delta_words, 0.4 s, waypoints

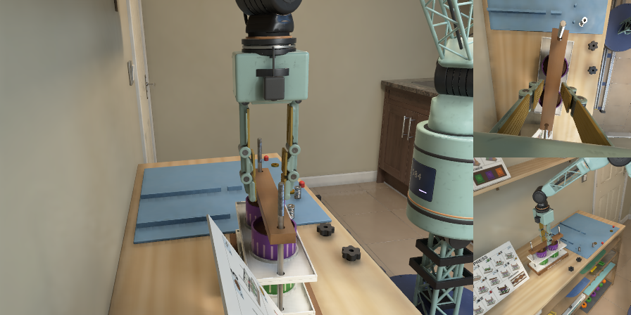R 52 280 666, 0 100 0, 100 0 7, 49. Camera 486, -1 32 95, 100 3 0

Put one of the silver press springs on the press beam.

R right 30 up 28 away 38 tipaway 0 close 14
